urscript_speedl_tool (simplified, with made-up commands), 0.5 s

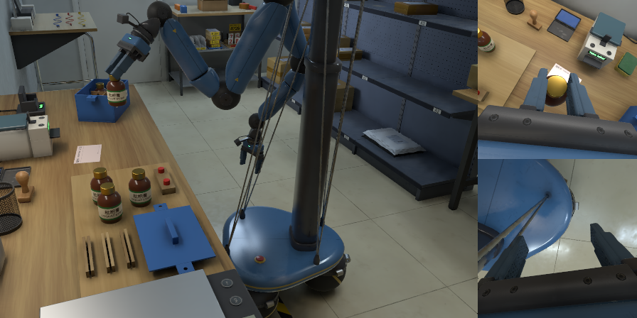R 73 938 1787, -10 99 -3, -65 -4 76, 94. L -360 355 1253, -57 68 -45, -62 0 79, 31. Base. Camera 1465, 1 45 89, 100 -2 0

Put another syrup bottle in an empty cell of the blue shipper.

right: speedl(in_tool([0.000, 0.000, 0.000, 0.00, 0.00, 0.00]), a=5)
right: rq_move(0)
left: speedl(in_tool([-0.048, 0.288, -0.044, -0.40, 0.00, 0.37]), a=5)
left: rq_move(207)
set_base([0.000, 0.000, 0.000])
